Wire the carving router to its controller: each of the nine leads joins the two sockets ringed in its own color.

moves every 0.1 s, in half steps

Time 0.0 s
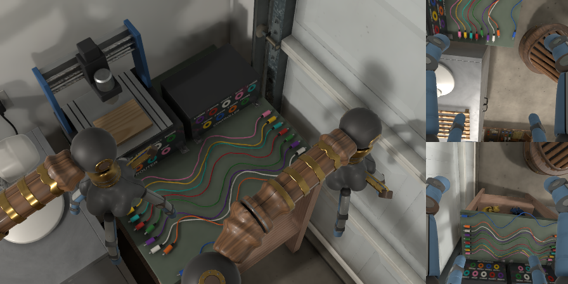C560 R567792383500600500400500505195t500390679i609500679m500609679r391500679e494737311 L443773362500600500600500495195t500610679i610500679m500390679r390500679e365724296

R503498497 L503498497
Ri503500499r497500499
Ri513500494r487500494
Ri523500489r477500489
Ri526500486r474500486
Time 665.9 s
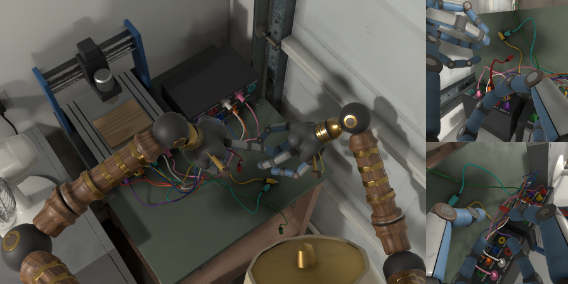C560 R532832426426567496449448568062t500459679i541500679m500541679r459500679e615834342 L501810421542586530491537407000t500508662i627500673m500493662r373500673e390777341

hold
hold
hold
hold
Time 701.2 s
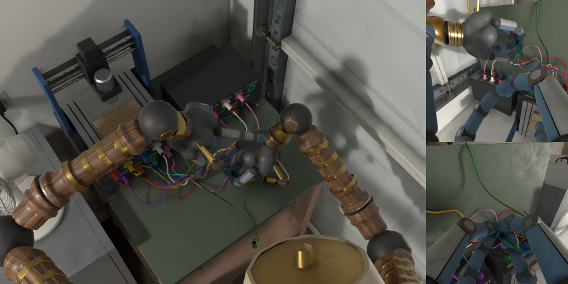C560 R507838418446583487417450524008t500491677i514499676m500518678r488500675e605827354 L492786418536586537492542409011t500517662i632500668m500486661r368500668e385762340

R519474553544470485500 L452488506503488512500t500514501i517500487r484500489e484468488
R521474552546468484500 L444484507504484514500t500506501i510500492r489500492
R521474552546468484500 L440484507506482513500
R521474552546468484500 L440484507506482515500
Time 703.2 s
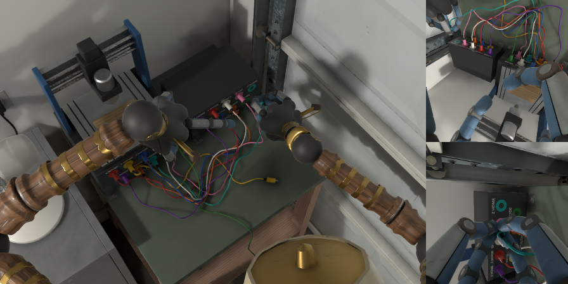C560 R530837480463539585458575448008t500491677i514500676m500518678r488500675e633818350 L468781422512587548504548412032t500526663i646500657m500474663r355500659e377750332

R509542535538480488500
R506546533536480487500
R505548531534480487500
R503546527530480489500
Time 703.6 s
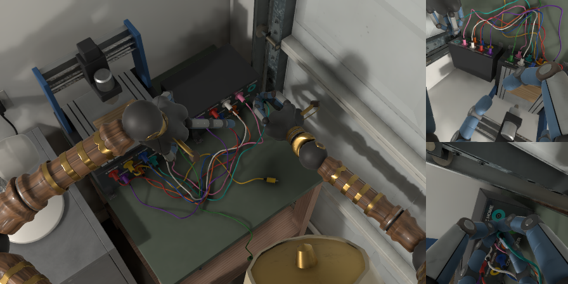C560 R531846488453521586475590464008t500491677i514500676m500518678r488500675e631823347 L468781422512587548504548412032t500526663i646500657m500474663r355500659e377750332

R502530514517488495500
R503512503506496499500
Ri476500484m500471481r523500484
R501498497
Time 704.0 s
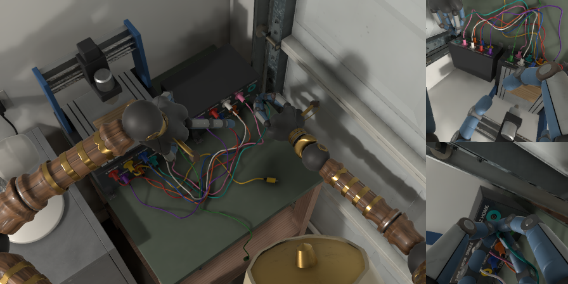C560 R531849489450517585478592469008t500491677i514499676m500518678r488500675e629825346 L468781422512587548504548412032t500526663i646500657m500474663r355500659e377750332

hold
hold
hold
R493498510
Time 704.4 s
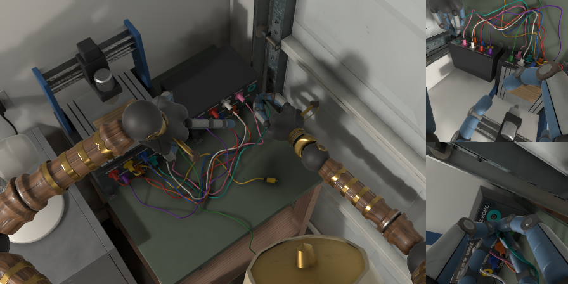C560 R531849489450517585477592468008t500491677i514499676m501518678r488499675e629825346 L468781422512587548504548412032t500526663i646500657m500474663r355500659e377750332

R485498520
R483498525
R482498523
R485498520
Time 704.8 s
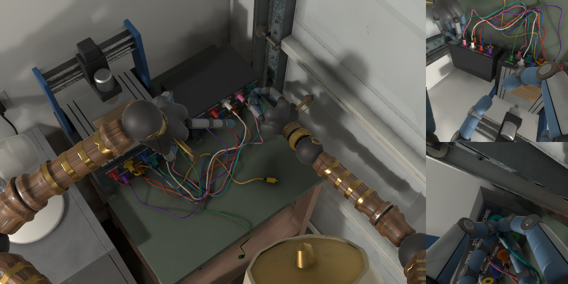C560 R527849495450517585477592468008t500491677i514499676m501518678r488500675e623824350 L468781422512587548504548412032t500526663i646500657m500474663r355500659e377750332

R489496516
R492496512
hold
R493498510
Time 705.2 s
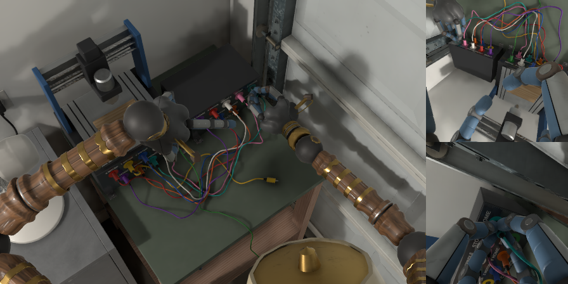C560 R527849495450517585477592468008t500491677i514499676m502518677r488500675e622823351 L469781421512587548503548412032t500526663i646500657m500474663r355500659e378750332

hold
hold
R490498513
R489498516
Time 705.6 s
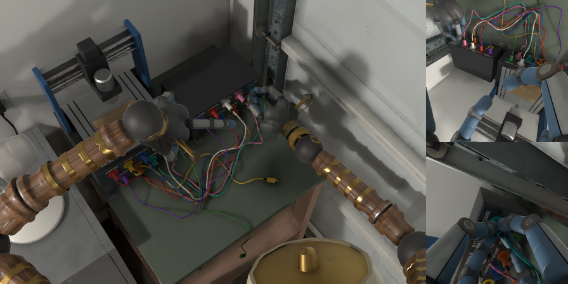C560 R527849495450517585477592468008t500491677i514498676m502518677r488500675e622823352 L469781422512587548503548412032t500526663i646500657m500474663r355500659e378750332

hold
R487498515
hold
hold
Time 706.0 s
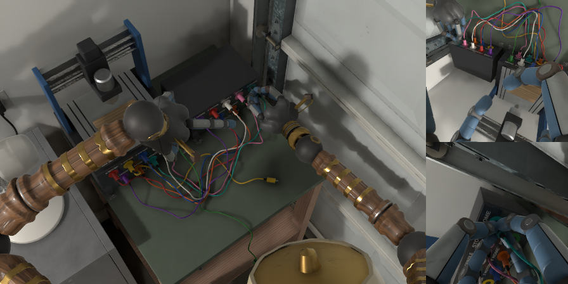C560 R527849495450517585477592468008t500491677i514498676m503518677r488501674e622823352 L469781422512587548503548412032t500526663i646500657m500474663r355500659e378750332

R498498501
R508498488
R506502489
R500502496
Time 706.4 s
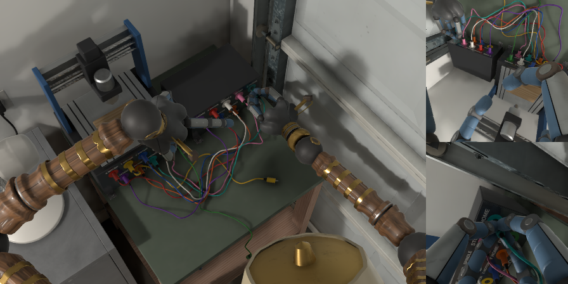C560 R526850495450517585478592468008t500491677i514498676m502518677r488500675e623824351 L467781422512587548504547412032t500526663i646500657m500474663r355500659e377750332

R493498505
R489498514
R491498515
hold
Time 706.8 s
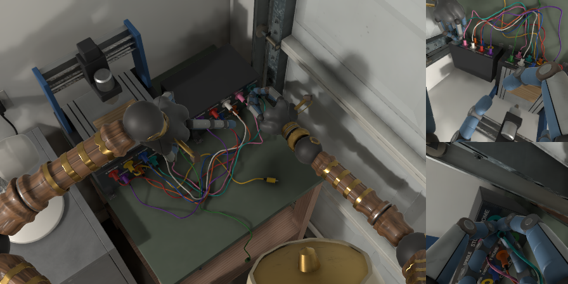C560 R527850495450517585477592468008t500491677i514498676m502518677r488500675e622823351 L469781421512587548503548412032t500526663i646500657m500474663r355500659e378750332

hold
hold
R495498509
R502498499
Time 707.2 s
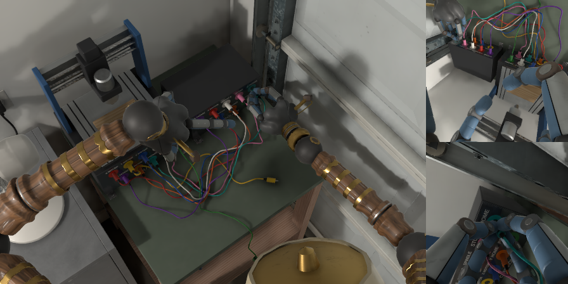C560 R526850495450517585477592468008t500491677i514498676m502518677r488500675e622823351 L468781422512587548504548412032t500526663i646500657m500474663r355500659e378750332

R509496490
R507492490
R503486497
R494486507
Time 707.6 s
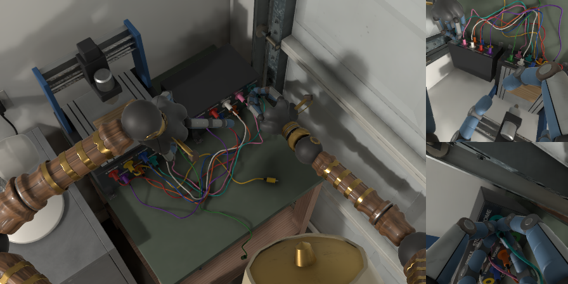C560 R527848495450517585477592468008t500491677i514498676m502518677r488500675e623823351 L468781422512587548504548412032t500526663i646500657m500474663r355500659e377750332

R489492516t500514491i483502489m498478487r515500490
R490496513
Rt500516490i480502487m498475485r518500488
Rt500518489i477502485m497472483r521499486
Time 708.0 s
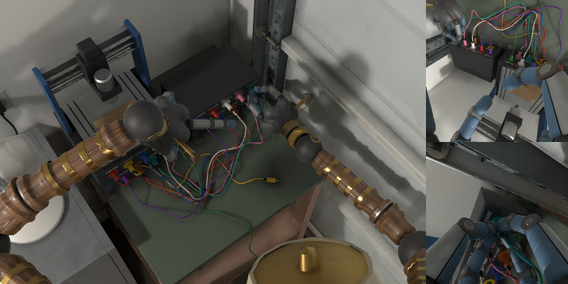C560 R527848495450517585477592468008t500491677i515498676m503519677r488501674e623822352 L469781422512587548503548412032t500526663i646500657m500474663r355500659e378750332

Rt500519487i475502483m497471481r522499485
hold
R501496502
R507496490
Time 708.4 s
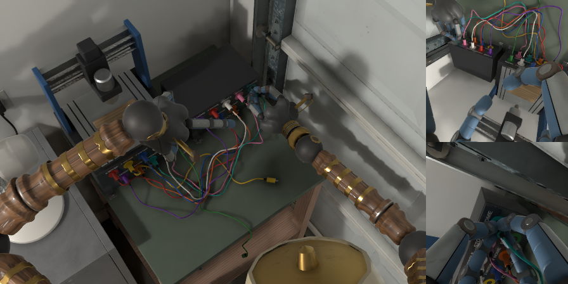C560 R527848495450517585477592468008t500491677i514498675m502518677r488500675e623822352 L468781422512587548504548412032t500526663i646500657m500474663r355500659e378750332

R506500489
R500502491
R492502501
R488500512
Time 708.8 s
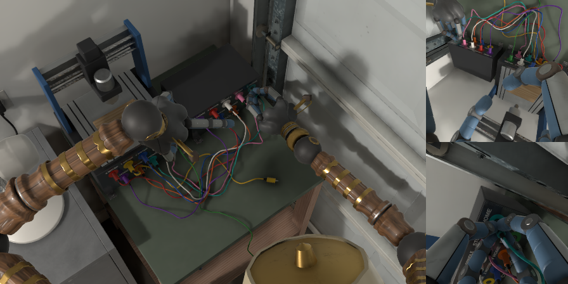C560 R526849495450517585477592468008t500491677i514498675m502518677r488500675e623824351 L468781422512587548504548412032t500526663i646500657m500474663r355500659e377750332

R490498511
R491498510
hold
hold
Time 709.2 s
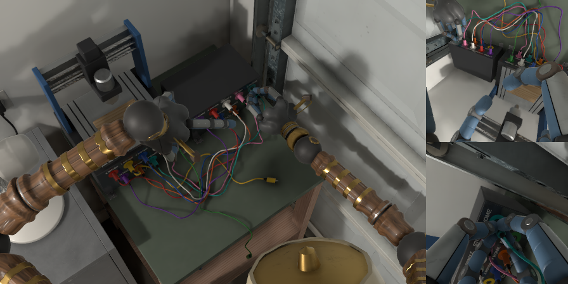C560 R526849495450517585477592468008t500491677i514498675m502519677r488501674e622823351 L469781422512587548503548412032t500526663i646500657m500474663r355500659e378750332

hold
R501498497
R509498490
R513500494
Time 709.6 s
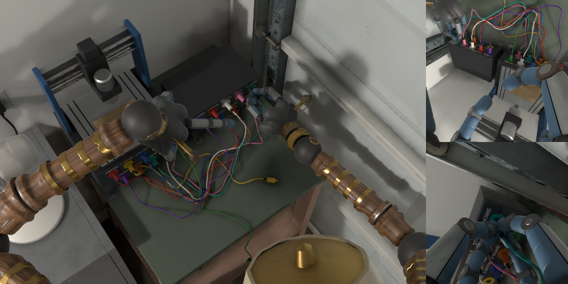C560 R526849494450517585477592468008t500491677i514498675m502518677r488500675e623824351 L468781422512587548504547412032t500526663i646500657m500474663r355500659e377750332

R512496503
R503496512
R492496517
R491498510
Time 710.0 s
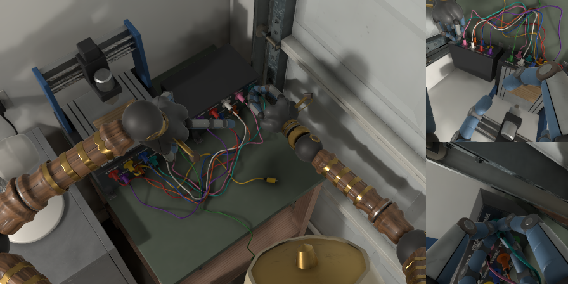C560 R527849497450517585477592468008t500491677i514498675m502518677r488500675e622823352 L468781422512587548503548412032t500526663i646500657m500474663r355500659e377750332

hold
hold
R496498506
R493498510
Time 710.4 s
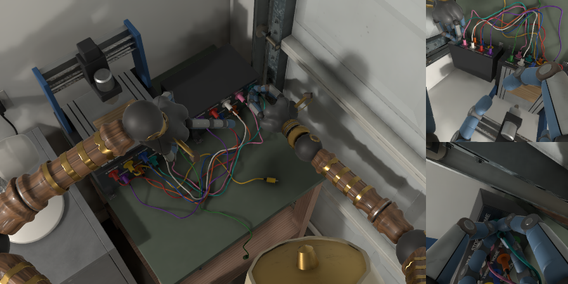C560 R527849497450517585477592468008t500491677i514498675m502518677r488500675e622822352 L468781422512587548503548412032t500526663i646500657m500474663r355500659e378750332

R492498512
R489500516
R486500522497500497500
R483500527493500494500
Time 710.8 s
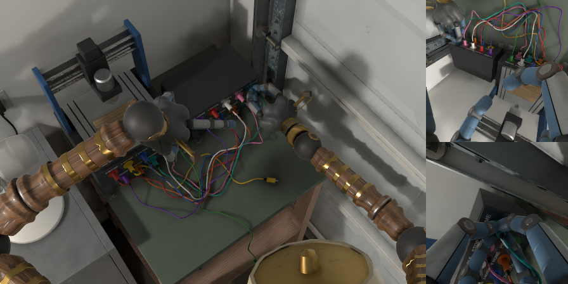C560 R526849498450519585478592467007t500492677i514499675m502519677r488501674e621821354 L469781421512587548503548412032t500526663i646500657m500474663r355500659e378750332

R486502528499494498500
R488506527506490504500
R485506526510498509500t500517488i477501485
R484508524512508508500
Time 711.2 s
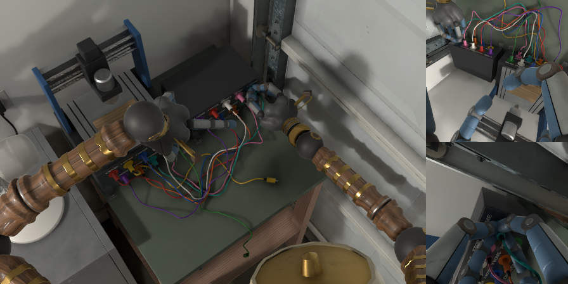C560 R526849498448514584476592470007t500492676i513499674m502519676r488501674e620821354 L469781421512587548503548412032t500526663i646500657m500474663r355500659e378750333

R484506522504514500500
R482502523495516493500
R483502525494504496500
R487504525497492499500
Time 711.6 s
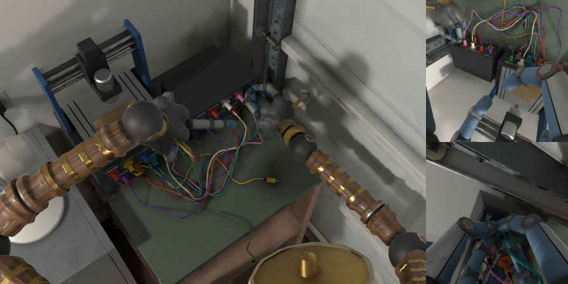C560 R525849498453517586477592469007t500491676i513498674m502518676r488500674e617824352 L469781421512587548503548412032t500526663i646500657m500474663r355500659e378750333

R490504526500492500500
hold
hold
hold
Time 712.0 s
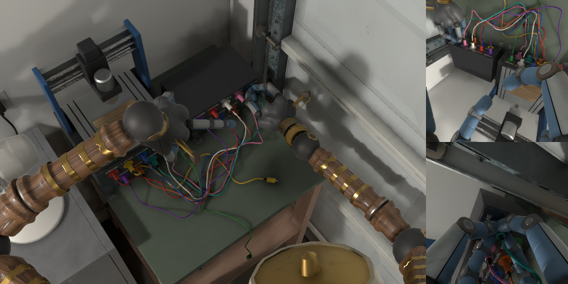C560 R525849498451518585477592468007t500491676i513498674m502518676r488500674e619822354 L469781421512587548503548412032t500526663i646500657m500474663r355500659e378750333

R496502511
R504502500
R504500498
hold
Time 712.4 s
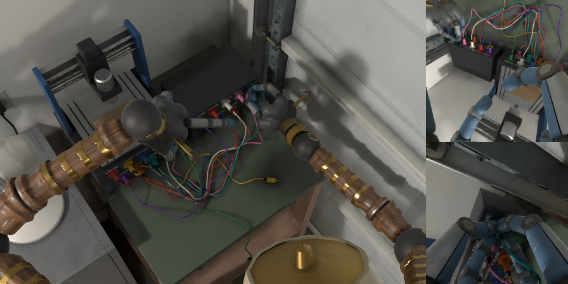C560 R526849498450517585478592468008t500491677i513498674m502518676r488500674e621822353 L468781422512587548504547412032t500526663i646500657m500474663r355500659e377750332

hold
hold
hold
hold
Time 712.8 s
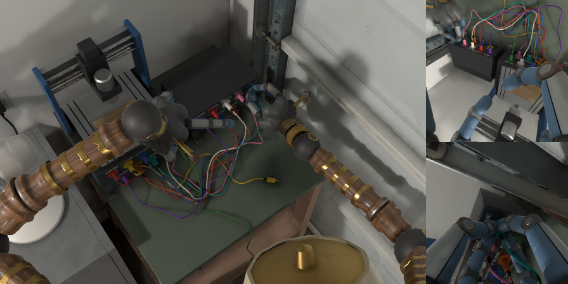C560 R526849498450517585478592468008t500491677i513498674m502518677r488500675e621822353 L468781422512587548504548412032t500526663i646500657m500474663r355500659e377750332

hold
hold
hold
hold
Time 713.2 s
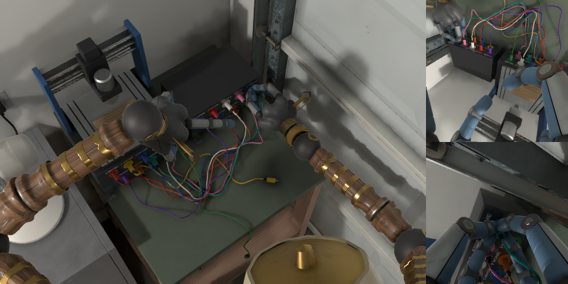C560 R526849498450517585478592468008t500491677i513498674m502518677r488500675e621822353 L468781422512587548504548412032t500526663i646500657m500474663r355500659e377750332

hold
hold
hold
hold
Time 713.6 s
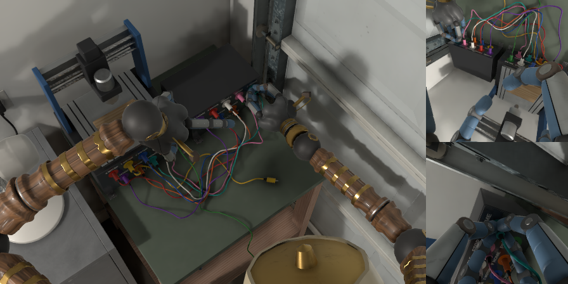C560 R526849498450517585478592468008t500491677i513498674m502518677r488500675e621822353 L468781422512587548504548412032t500526663i646500657m500474663r355500659e377750332

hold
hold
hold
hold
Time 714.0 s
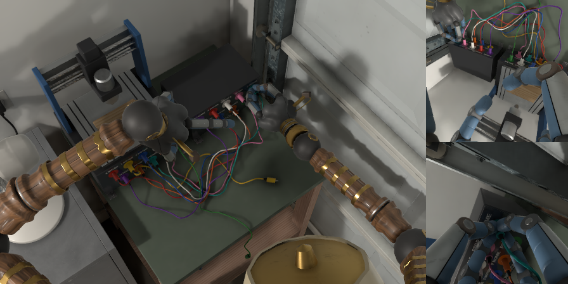C560 R526849498450517585478592468008t500491677i513498674m502518677r488500675e621822353 L468781422512587548504548412032t500526663i646500657m500474663r355500659e377750332

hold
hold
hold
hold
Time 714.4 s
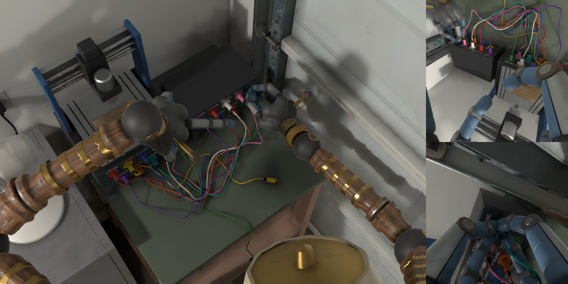C560 R526849498450517585478592468008t500491677i513498674m502518677r488500675e621822353 L468781422512587548504548412032t500526663i646500657m500474663r355500659e377750332

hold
R503500501
R499502507
R495502513t500514491i482502489m499478487r517500489
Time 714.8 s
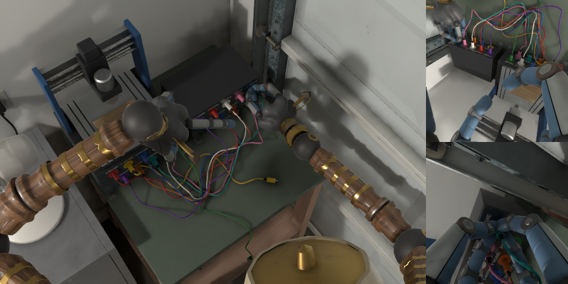C560 R526849498451517585477592468008t500491677i513498674m502518677r488500675e620822353 L468781421512587548503548412032t500526663i646500657m500474663r355500659e377750332

R495502513t500505498i494501497m500492497r506500497
R498502510t500499500i501500500m500501500r499500500
R501502506t500499500i501500500m500501500r499500500
R503500503t500498500i502500500m500501500r498500500
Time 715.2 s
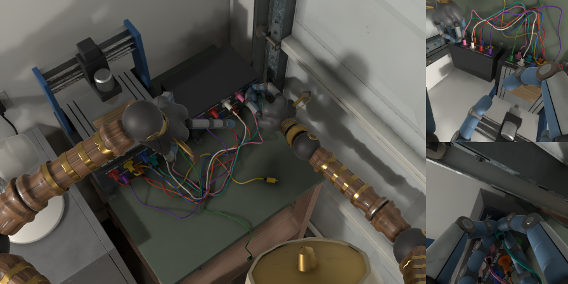C560 R526849498450517585477592468011t500489677i515498675m502520677r486500675e620822353 L468781422512587548504548412032t500526663i646500657m500474663r355500659e378750332

R504500498t500498500i501500500m500501500
R505498496i499500500 L505504498498500501500t500497500m500503500
R517490479t500498500i497500499e516508486 L526534499492496501500t500495500m500505500
R532480459499502503500i496500499e538510472 L547566503486494502500t500495500m500505500
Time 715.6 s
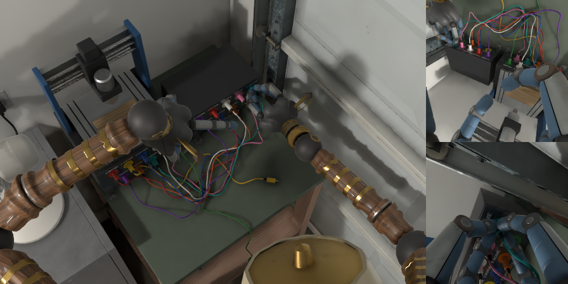C560 R528848495451517585477592468016t500487677i515498675m502522678r485500675e622823352 L471787422511589544505544410025t500522663i646500657m500478663r355500659e379751335

R541466449498504505500m500499499r501500500e550508465 L559582505484492503500t500495500m500505500
R542458447496508506500r502500500 L559582505484492503500t500499499m500501499
R546452445491512510500t500497501i500501501m500495497r500500501 L558584503484492503500t500497498i497500502m500505497r500500499
R553446442489518514500t500492501i506501502m500496497r495500502 L555584502483492501500t500498500i500500501m500502500r499500499e555530550
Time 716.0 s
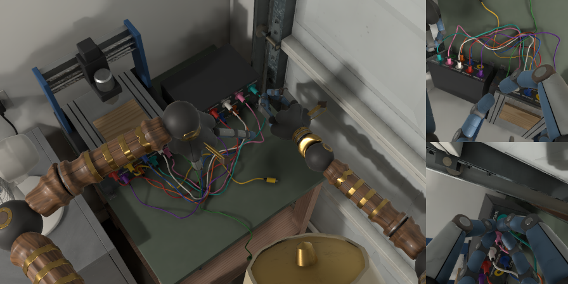C560 R538839484457518588469589466018t500485677i514498676m501523677r485500676e633826342 L484806423507594532510531406017t500518662i644500659m500482661r357500661e390757346

R559450441486522517500t500486502i513502503m499506500r487500503 L556582504483492501500t500499500i500500501m500503499
R564458441484524518500t500483502i518501503m499515502r482500503 L555584506484492503500t500496498i496500504m500506497r500501500
R568462442483526521500t500482501i520501502m499519502r480500502 L555586506484494503500t500499501i501500500m500501501r497500497
R572466440482528523500t500487500i515500501r485500501 L555584506484494503500t500499499i499500500m500502499r498500498e566536541
